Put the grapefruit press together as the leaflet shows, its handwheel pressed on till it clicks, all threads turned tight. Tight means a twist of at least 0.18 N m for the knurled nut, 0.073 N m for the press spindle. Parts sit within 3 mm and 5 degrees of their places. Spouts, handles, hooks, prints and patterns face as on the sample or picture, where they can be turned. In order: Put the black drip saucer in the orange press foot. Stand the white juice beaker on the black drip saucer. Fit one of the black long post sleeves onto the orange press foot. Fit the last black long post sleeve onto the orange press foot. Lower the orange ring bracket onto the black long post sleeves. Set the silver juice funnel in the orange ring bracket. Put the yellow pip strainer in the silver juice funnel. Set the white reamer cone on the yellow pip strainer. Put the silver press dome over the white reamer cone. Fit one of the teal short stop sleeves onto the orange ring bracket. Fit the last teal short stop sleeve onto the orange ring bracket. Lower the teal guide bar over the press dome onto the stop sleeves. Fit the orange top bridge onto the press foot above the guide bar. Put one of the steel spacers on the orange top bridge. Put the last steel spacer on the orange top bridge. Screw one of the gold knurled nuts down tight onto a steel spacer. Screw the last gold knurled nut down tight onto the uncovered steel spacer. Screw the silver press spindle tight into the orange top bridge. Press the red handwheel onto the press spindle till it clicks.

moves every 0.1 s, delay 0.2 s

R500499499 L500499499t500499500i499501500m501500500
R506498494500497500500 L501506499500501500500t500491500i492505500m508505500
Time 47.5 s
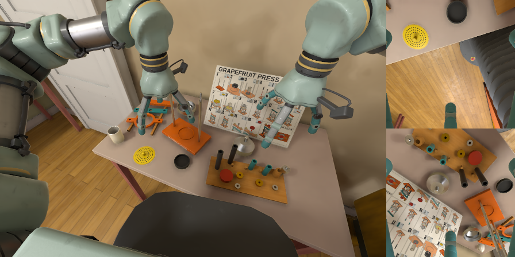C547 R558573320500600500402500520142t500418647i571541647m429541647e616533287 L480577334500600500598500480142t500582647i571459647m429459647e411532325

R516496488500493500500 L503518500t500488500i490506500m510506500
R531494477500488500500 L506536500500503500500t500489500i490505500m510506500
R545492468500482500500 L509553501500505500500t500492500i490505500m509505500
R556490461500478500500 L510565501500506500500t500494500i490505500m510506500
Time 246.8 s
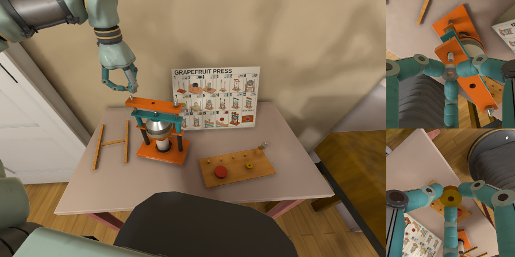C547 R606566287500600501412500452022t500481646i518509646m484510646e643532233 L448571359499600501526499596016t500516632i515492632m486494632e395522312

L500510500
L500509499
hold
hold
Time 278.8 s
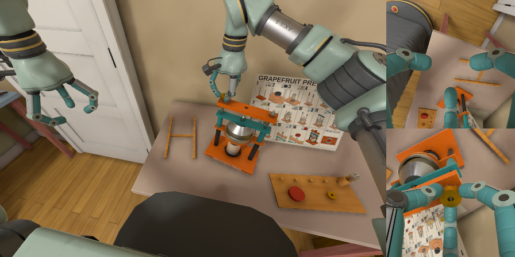C547 R528575358500600500487500599023t500481646i517510645m483510646e576537310 L426565323500600500437500578049t500533633i528484634m472484634e371531286

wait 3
Rt500505498i495497498m506496497
Rt500501500i499500500m501500500
Rt500499500i501501500m499501500
R501498498500495500500t500497500i502502500m498501500
R501498498500475500500t500497500i503502500m497502500
R501498498500453500500
R501499498500435500500t500498500m498501500
R500499498500428500500t500498500i501501500m498501500
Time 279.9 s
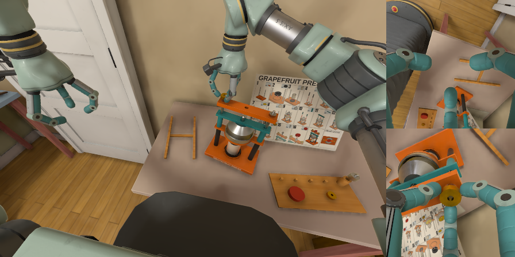C547 R528575358500600500484500599028t500478646i519511646m481511646e576536310 L426565323500600500437500578049t500533633i528484634m472484634e371531286

R500499498500425500500t500498500i502501500
R500499498500425500500
R501498499500425500500t500499500
R501498498500425500500m499500500
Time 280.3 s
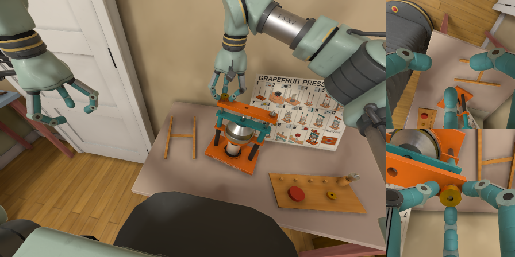C547 R527575358500600500416500555034t500475646i521513646m478513646e576532309 L426565323500600500437500578049t500533633i528484634m472484634e371531286

R501498498500425500500
R501499498500425500500
R501499498500425500500e497495499
R501499498500425500500
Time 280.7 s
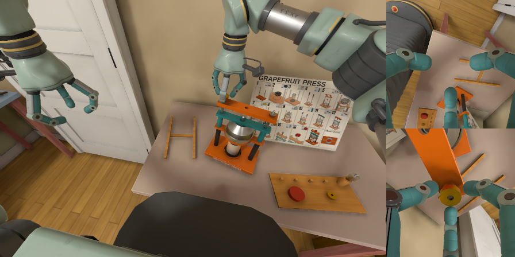C547 R528575358500600500404500471036t500474646i523513646m477513646e577528308 L426565323500600500437500578049t500533633i528484634m472484634e371531286

R501499498500425500500
R501498499500425500500
R501498499500425500500
R501499499500424500500
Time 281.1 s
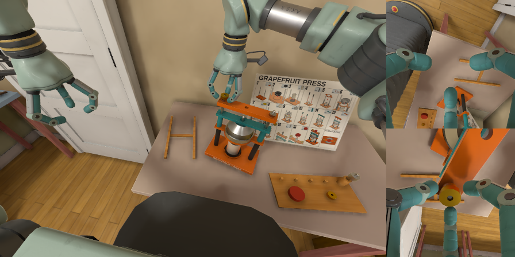C547 R528575358500600500460500408036t500474646i523513646m477513646e576525307 L426565323500600500437500578049t500533633i528484634m472484634e371531286

R501499498500424500500
R501499498500425500500
R501499498500425500500
R501499498500425500500
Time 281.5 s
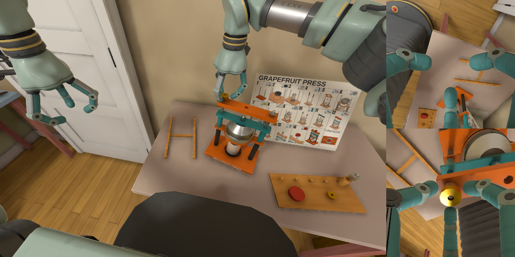C547 R528575358500600500545500411036t500474646i523513646m477513646e576522306 L426565323500600500437500578049t500533633i528484634m472484634e371531286

R501498499500425500500
R501498498500425500500
R501498499500425501500e498500501
R501499498500425501500
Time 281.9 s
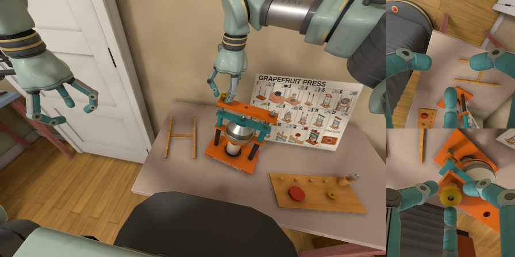C547 R528575358500600500597499477036t500474646i523513646m477513646e575519305 L426565323500600500437500578049t500533633i528484634m472484634e371531286

R501499499500425500500
R501499498500424500500
R501499498500424500500
R501498498500429500500
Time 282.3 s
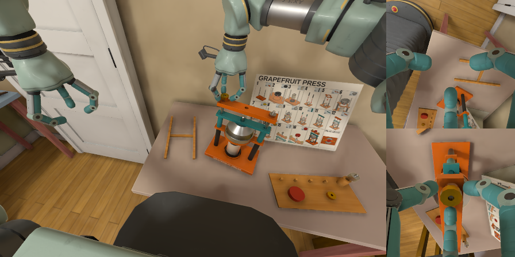C547 R528575358500600500586500550036t500474646i523513646m477513646e575519305 L426565323500600500437500578049t500533633i528484634m472484634e371531286

R501499499500449500500
hold
R501499499500491500500
R501499498
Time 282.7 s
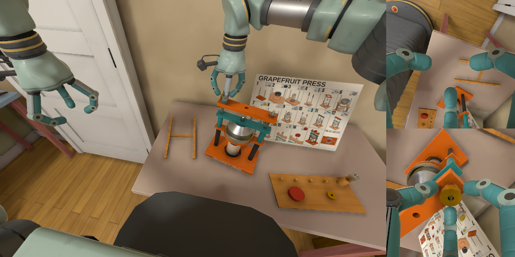C547 R528575358500600500512500599036t500474646i523513646m477513646e575517304 L426565323500600500437500578049t500533633i528484634m472484634e371531286

hold
hold
Rt500505500i497498500m504498500
hold
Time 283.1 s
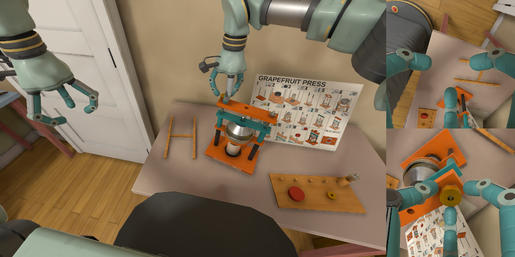C547 R528575358500600500504500600036t500474646i523513646m477513646e574517304 L426565323500600500437500578049t500533633i528484634m472484634e371531286

Rt500505500m504498500
R501499499500504500500t500504500i497498500m504498500
R501499499500524500500i497498500m504498500
R501499499500547500500t500499500i497498501
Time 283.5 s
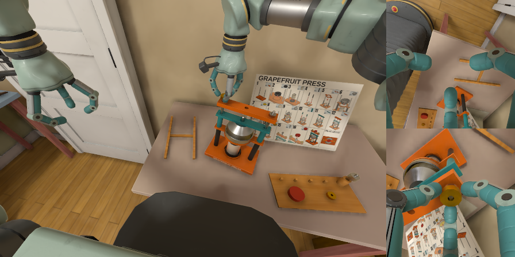C547 R528575358500600500504500600027t500479647i520512646m481511646e575517304 L426565323500600500437500578049t500533633i528484634m472484634e371531286

R500499498500565500500t500504498i498499499m503498498
R500499498500572500500t500510496i490495495m510493495
R500499498501574500500t500516493i483491490m516489490e500509503
R501499499501574500500t500516493i482490490m519488489
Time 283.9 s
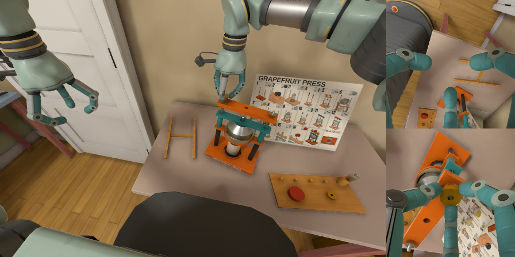C547 R528575358500600500554500584024t500480646i518510646m483510646e574517305 L426565323500600500437500578049t500533633i528484634m472484634e371531286

R501498499501574500500
R501498499500574501500t500515493
R501498499500574500500
R501498499500574500500i484490491m518488490
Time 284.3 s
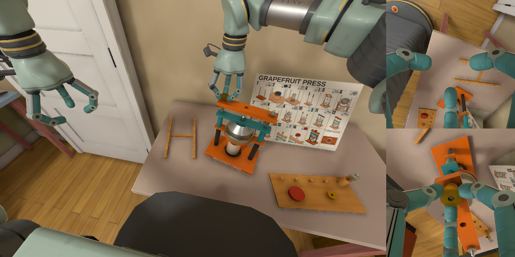C547 R527575358500600500599500515022t500482646i517510645m484510646e575519305 L426565323500600500437500578049t500533633i528484634m472484634e371531286

R501498498500575500500
R501498498501575500500
R501498498501575500500
R501499498500574500500t500514493m517489490e499510504
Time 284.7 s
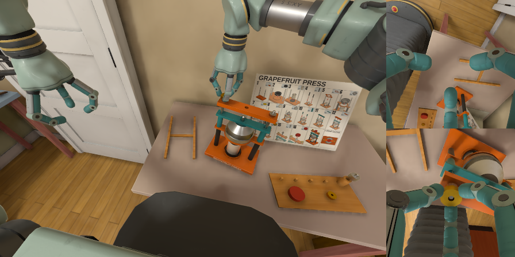C547 R528575358500600500576500434022t500482646i517510645m484510646e575521306 L426565323500600500437500578049t500533633i528484634m472484634e371531286

R501499498500574500500
R501498498500574500500i485491492m516489491
R501498498500574500500
R501498498500574500500
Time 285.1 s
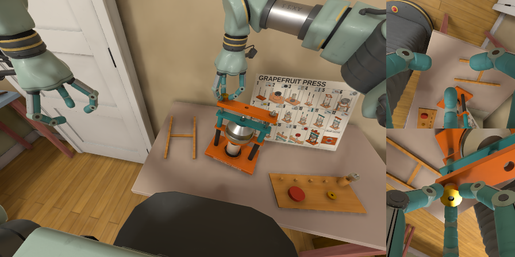C547 R528575358500600500510500401022t500482646i517510645m484510646e576523306 L426565323500600500437500578049t500533633i528484634m472484634e371531286

R501499498500574500500
R501499498500574500500
R501499498500575500500e497513505
R501498498500575500500
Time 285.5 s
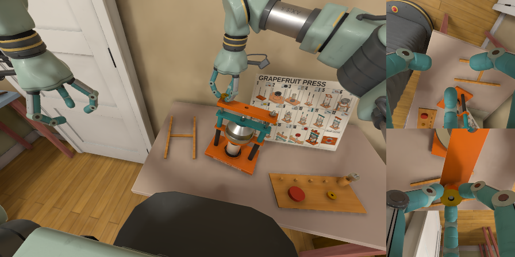C547 R528575358500600500431500427022t500482646i517510646m484510646e577526307 L426565323500600500437500578049t500533633i528484634m472484634e371531286

R500498498500575500500
R500499498500574500500
R500498498500574500500
R500499498500573501500
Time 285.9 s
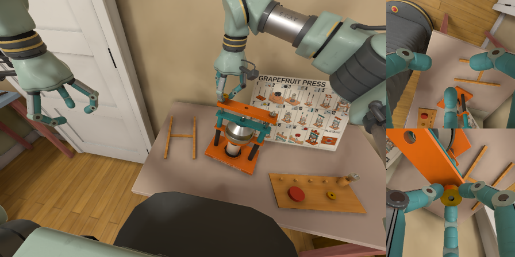C547 R528576358500600500401500516022t500482646i517510646m484510646e577530308 L426565323500600500437500578049t500533633i528484634m472484634e371531286

R500499498500567501500
R500498498500559500500
R501498498500549500500i485491491m516488490
R501498498500541500500t500510496i490494495m511491494e496512503
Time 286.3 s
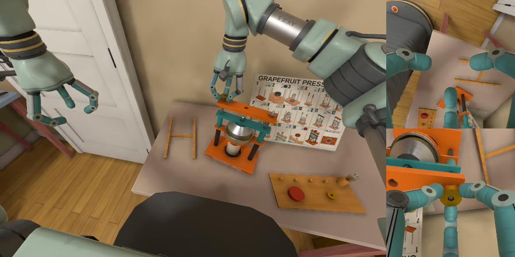C547 R528576358500600500444500583022t500482646i517510646m484510646e576533309 L426565323500600500437500578049t500533633i528484634m472484634e371531286

R501498498500527500500t500511495i488492494m513490493
Rt500510496i490493495m511491494
hold
Rm511492494
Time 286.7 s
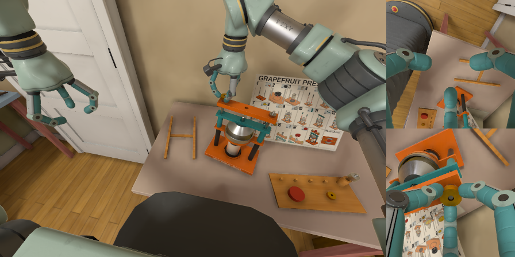C547 R528576358500600500486500599022t500481646i517510646m483509646e576537310 L426565323500600500437500578049t500533633i528484634m472484634e371531286

hold
Rt500510496i490494495
Rt500505498i495497498m506496497
Rt500499500i500499500m501500500
Rt500498500i501501500m499501500
R501499499501499500500t500497500i502501500m498501500
R501499499501487500500t500497500i503502500m497501500
R501499499500466500500t500495500i504502500m496502500
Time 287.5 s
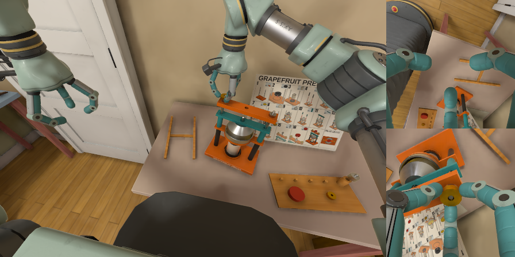C547 R528575358500600500487500599025t500479647i518511646m482511647e576537310 L426565323500600500437500578049t500533633i528484634m472484634e371531286

R501499498500446500500i503501500
R501499498500434500500
R501499498500430500500
R501498498500429500500
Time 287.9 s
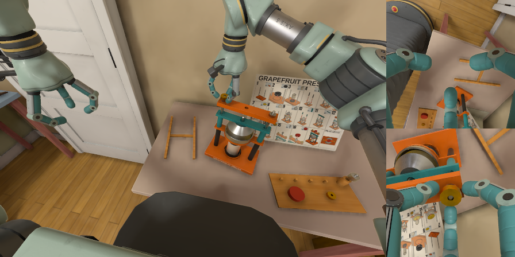C547 R528575358501600500466500594033t500475647i521513646m479512647e576535310 L426565323500600500437500578049t500533633i528484634m472484634e371531286

R501499499500429500500
R501498499500429500500i501501500
R500499499500429500500
R500498498500430500500e497494499
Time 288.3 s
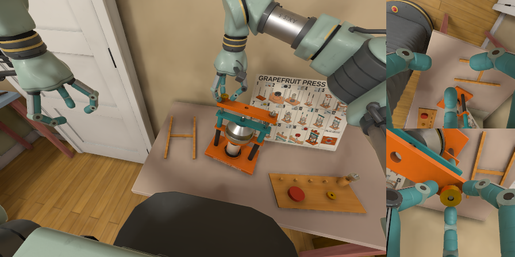C547 R528575358500600500405500531035t500474647i522513646m478513647e577531308 L426565323500600500437500578049t500533633i528484634m472484634e371531286

R501499498500430500500
R501499498500429500500
R501499499500429500500
R501498499500429500500
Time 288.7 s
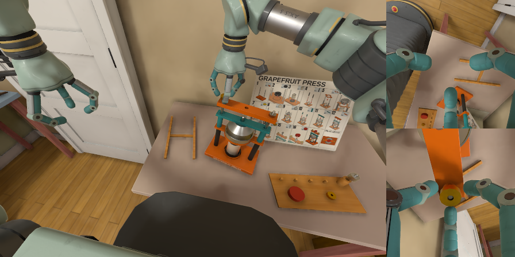C547 R528575358500600500412500452036t500474647i523513646m478513647e577528308 L426565323500600500437500578049t500533633i528484634m472484634e371531286

R501499498500429500500
R501498498500429500500
R500499498500429500500
R501499498500429500500
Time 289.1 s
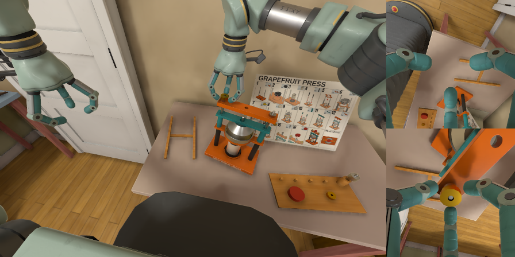C547 R528575358500600500476500403036t500474647i523513646m478513647e576525307 L426565323500600500437500578049t500533633i528484634m472484634e371531286

R501499498500429500500
R501498499500429500500
R501499499500429500500
R501498499500429501500e497499500
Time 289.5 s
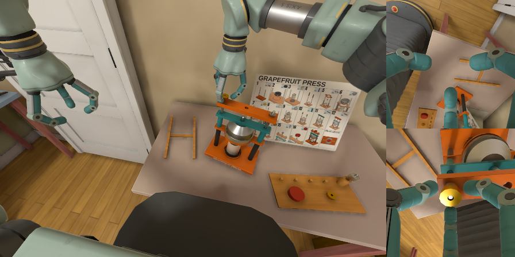C547 R528576358500600500546500411036t500474647i523513646m478513647e576522306 L426565323500600500437500578049t500533633i528484634m472484634e371531286

R501499498500429501500
R501499498500429500500
R501499498500429500500
R501498498500429500500
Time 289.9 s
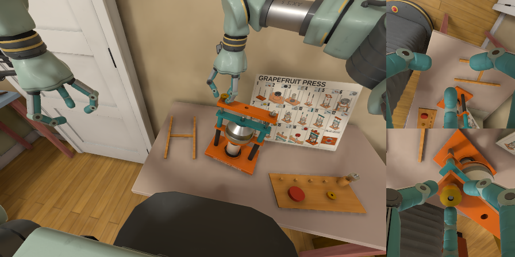C547 R528575358500600500599500483036t500474647i523513646m478513647e576520305 L426565323500600500437500578049t500533633i528484634m472484634e371531286

R501499498500429500500
R501498499500429500500
R501499499500442500500
R501499499500464500500
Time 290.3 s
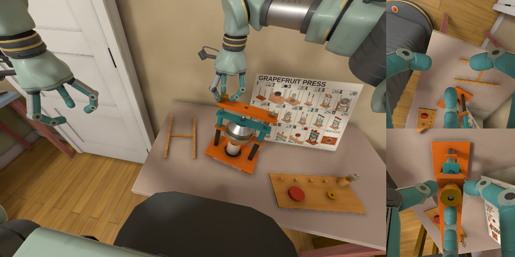C547 R528575358500600500579500561036t500474647i523513646m478513647e575518305 L426565323500600500437500578049t500533633i528484634m472484634e371531286

R501499498500484501500
hold
hold
hold
